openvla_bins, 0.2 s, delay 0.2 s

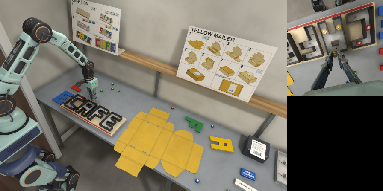R -362 22 1306, -4 75 66, -85 -37 37, 18. Base. Camera 1760, 5 -75 -66

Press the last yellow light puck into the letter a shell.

127 128 127 128 128 128 16 128 128 128
